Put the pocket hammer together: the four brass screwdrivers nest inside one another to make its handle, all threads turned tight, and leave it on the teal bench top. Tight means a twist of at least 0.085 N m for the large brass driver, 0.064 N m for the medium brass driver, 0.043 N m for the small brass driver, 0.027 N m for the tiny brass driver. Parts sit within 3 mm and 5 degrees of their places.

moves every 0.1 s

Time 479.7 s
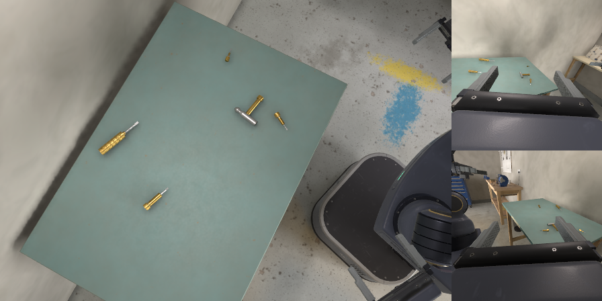C577 R625737359418507443442487581110e709674356 L576720245446507584583489555110e676690223

hold
R500497500 L500497500
R500491500e500491500 L500491500e500491500
R500482500e500482500 L500482500e500482500
R500476500e501478499 L500476499e500478500
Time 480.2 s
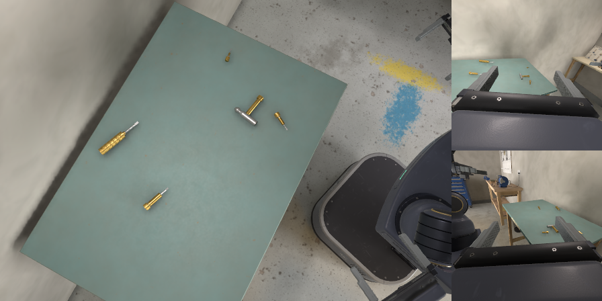C577 R625731359418507443442487581110e710670356 L576714245446507584583489555110e676687224

R500474500e502478497 L500474499e500478502
R500476499e501479497 L500476500e500479501
R500479499e500480499 L500480500e500480500
R500481500e499480501 L500481500e500480499
R500485500e497481505 L500485500e499480497
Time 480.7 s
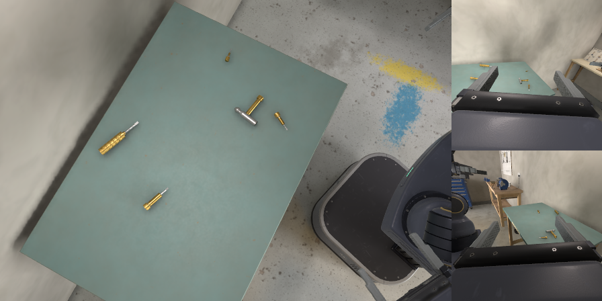C577 R625719359418507443442487581110e710659355 L576702245446507584583489555110e676675224

Re497488506 Le499487497
hold
hold
hold
hold
hold
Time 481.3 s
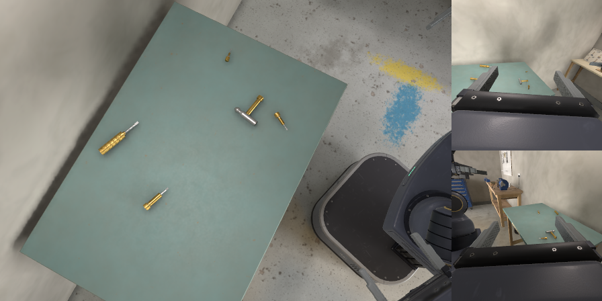C577 R625719359418507443442487581110e709656356 L576702245446507584583489555110e676672223

B501504499
B504512497
B507522496
B510530494
B513537492
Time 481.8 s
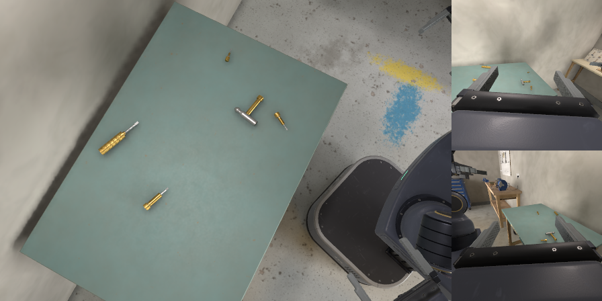C577 R618718355418507444443487581110e703656352 L568701242447507584584489554110e667672219

B515544491
B516550490
B518556488
B521561487
B522563487
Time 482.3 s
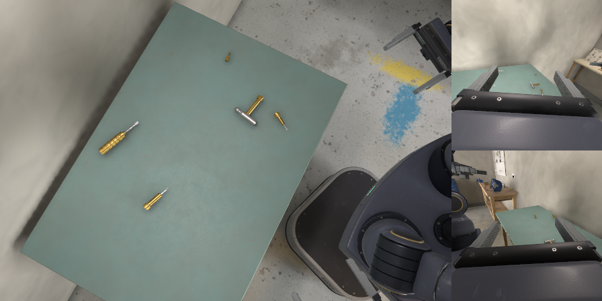C577 R595718344415507447447487584110e679656337 L540701233450507586586489550110e639672206

B522565487
B522566486
B522565486
L500499500 B521564487
B521562487
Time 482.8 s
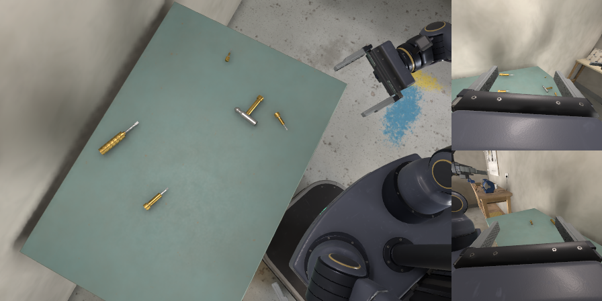C577 R565718331413507451451487586110e649656320 L504701223455507589588489546110e602672191

B519558488
B517552489
B515547490
B514540492
B511531494
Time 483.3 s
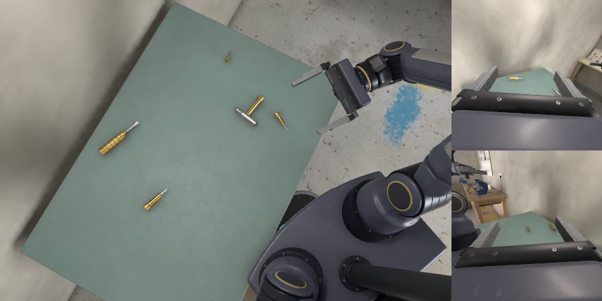C577 R541718321411507455454487588110e625656307 L476702216458507591590489542110e573672180

B508523495
B505515497
B502507499
hold
hold
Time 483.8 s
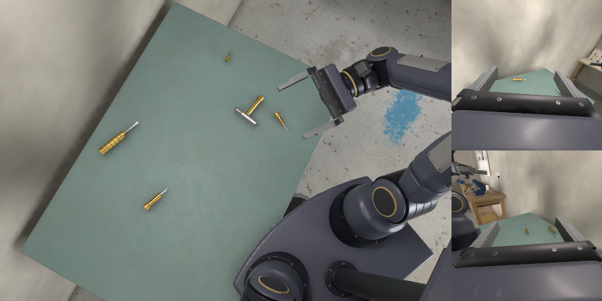C577 R535718319411507456455487588110e618656304 L469702215459507591590489541110e565672178

hold
hold
R497505501501500500460 L497503504500500500460
R494511503504500500460 L494506510500500500460
R490519507511498499460 L489512518498501500460
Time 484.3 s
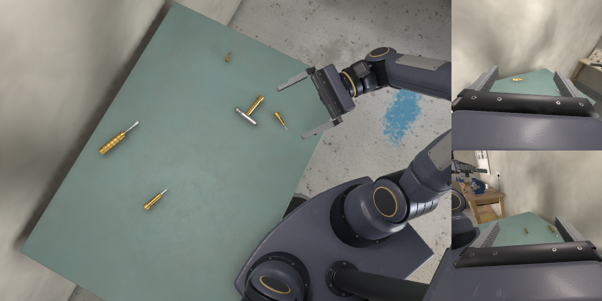C577 R535720320411508456455486588110e618656307 L469702216459507591590489541109e564671177

R488524508520496497500 L484517525496501501460
R488526508528494497500 L479523533493503502460
R489525507534491497460 L476528539489504503471
R490524507537488497460 L474532543484506504500
R492522506536485496472 L474533543480509505500
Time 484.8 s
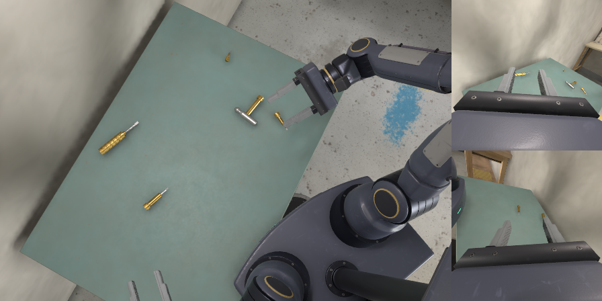C577 R528734324418536455442446561055e614657311 L457716235465521591593500536044e544664172

R494521506534482496500 L475532542479511506500
R494520506533479497500 L475532541479511506500
R495520506531476497500 L475532542478512506500
R495520506530474497500 L475532542479514505500
R495519507529473498500 L475532541480515505500
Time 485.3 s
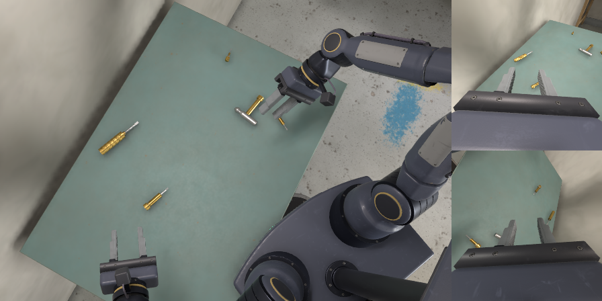C577 R525745328439567458427431495041e608658314 L443733258482553583598519510044e511655184

R495518506528472498500 L475532542480516505500
R496518506526471497500 L476531541481516504500
R497518507525471496500 L476531540482517503500
R497517507525470496500 L477530539483518502500
R497517507524469496500 L478530539484518502500
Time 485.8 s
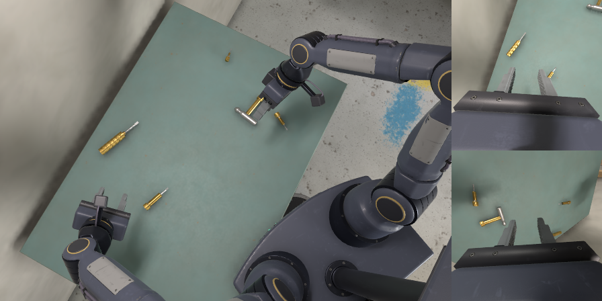C577 R522755332462587468443451434041e599659317 L431749279499576565594522475044e483657214

R497517508523469495500 L477531539485519501500
R497517509523469493500 L477531539485519500500
R497517509522468491500 L477531539485519499500
R497516509520468490500 L478531538487519499500
R497516509519468488500 L478532538490516499500
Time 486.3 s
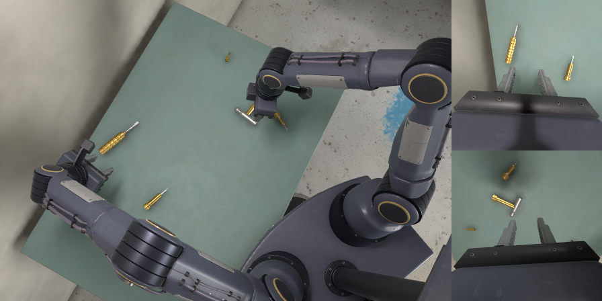C577 R519765337489599495498495400041e586661318 L417768302520592534576507435044e465677247

R497516509518468486500 L479532537492513499500
R498516509516469483500 L484529531495508499500
R498516510515469481500 L488525525498504500500
R498516510512471479500 L493518516500502500500
R499518510510472477500 L498513509
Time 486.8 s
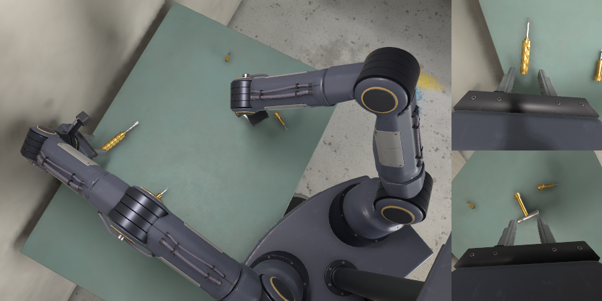C577 R517774342516596525556512418041e566666316 L409783317527594522566499425044e456705262

R499521511507477479500 L500506504
R500523510505482483500
R501520508503490490500
R502514505502495495500 L502498499
R502507502
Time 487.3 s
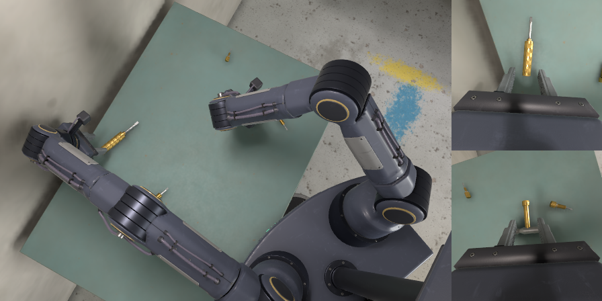C577 R517785347531587539578500437041e551676315 L409785318526594522566500425044e456707263

hold
hold
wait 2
R502499500
R503498500 L503498499
hold
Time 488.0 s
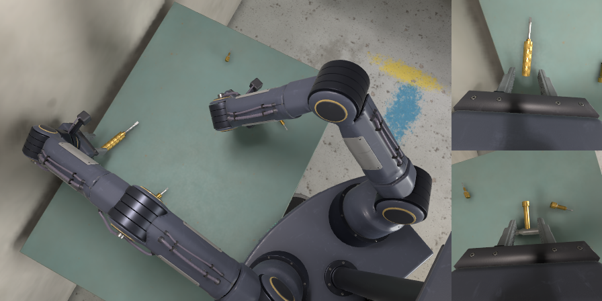C577 R517785347531586539578500438041e551676315 L409785318526594522566500425044e456706263

hold
R501500499
hold
R501502500 L502501500
R502505501 L502504501
R504511504 L504511502500500501500
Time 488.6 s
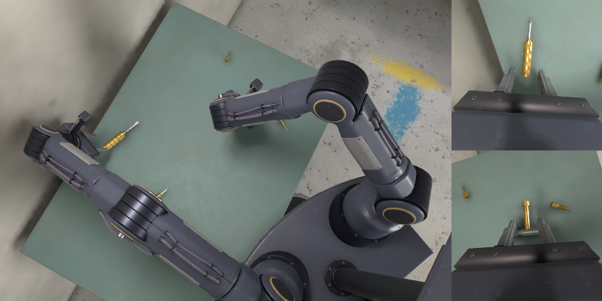C577 R517787348531586539578500438041e551677315 L409786318526594523566500425044e456706263

R505519506 L505520503
R506525507 L507525503
R507525507 L506525503
R506521506500500501500 L505521503
R505514504 L504515502
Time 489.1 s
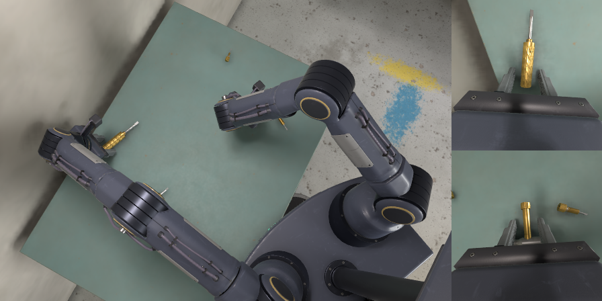C577 R520799351531587539578500438041e546684319 L412799320526594522566500425044e456712265

R503507502 L503507501
R502503501 L502502500
hold
hold
R501499500500500500460 L501499499500499500460
L502499499500499500460
